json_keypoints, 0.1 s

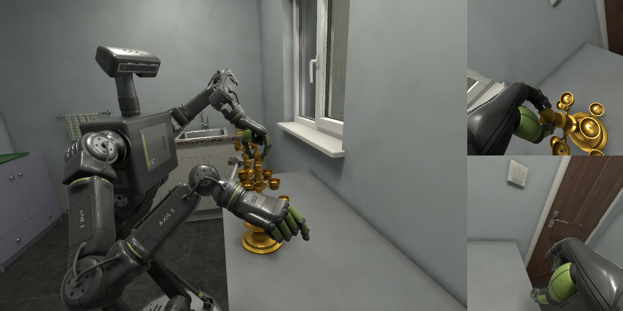R 553 -262 250, 43 16 -89, 86 -38 35, 41, tips 15 8 124, 15 85 125, 6 43 74, -10 40 66, -22 39 60. L 449 40 347, 0 0 -100, -98 -19 0, 23, tips 16 -28 124, 24 -66 125, 5 -65 125, -10 -40 58, -21 -40 53. Base. Camera 555 -709 572, -23 93 -28, 97 22 -8
{"right": {"points": [501.4, -281.0, 356.7, 526.9, -249.9, 239.6, 579.3, -273.2, 260.7], "thumb": [14.8, 8.3, 124.4], "index": [14.7, 85.4, 125.2], "middle": [6.0, 43.5, 73.9], "ring": [-9.8, 40.2, 65.9], "little": [-21.6, 38.8, 59.5]}, "left": {"points": [449.6, 39.7, 466.6, 428.0, 35.7, 346.7, 470.3, 44.1, 346.6], "thumb": [15.6, -27.7, 124.2], "index": [24.1, -66.3, 125.2], "middle": [5.5, -65.3, 125.4], "ring": [-9.6, -40.5, 58.0], "little": [-21.4, -40.2, 52.6]}, "base": [0.0, 0.0, 0.000]}

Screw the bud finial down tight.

{"right": {"points": [501.4, -281.0, 356.6, 527.0, -250.1, 239.4, 579.3, -273.4, 260.7], "thumb": [14.7, 8.6, 124.4], "index": [14.7, 85.6, 125.2], "middle": [5.8, 43.7, 73.5], "ring": [-9.8, 40.0, 65.2], "little": [-21.4, 38.8, 59.6]}, "left": {"points": [448.9, 40.9, 466.6, 434.9, 43.6, 346.6, 462.5, 37.1, 346.6], "thumb": [15.6, -41.7, 120.2], "index": [23.1, -59.3, 123.2], "middle": [6.5, -58.3, 122.4], "ring": [-9.6, -41.1, 56.5], "little": [-21.2, -40.8, 52.0]}, "base": [-0.1, 0.0, 0.000]}
